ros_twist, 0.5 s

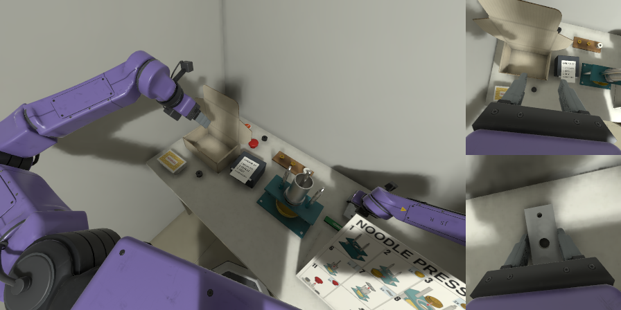R 546 -362 17, 42 -18 -89, -39 -92 0, 56. L 500 276 324, 46 -20 -87, -39 -92 0, 64. Base. Camera 121 25 693, 58 20 -79, 33 -94 0

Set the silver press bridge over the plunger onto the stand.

right_twist: {linear: {x: -0.005, y: 0.014, z: 0.069}, angular: {x: 0.00, y: 0.00, z: 0.09}}
right_gripper: {position: 0.046}
left_twist: {linear: {x: 0.000, y: 0.000, z: 0.000}, angular: {x: 0.00, y: 0.00, z: 0.00}}
left_gripper: {position: 0.064}
cmd_vel: {linear: {x: 0.000, y: 0.000}, angular: {z: 0.000}}
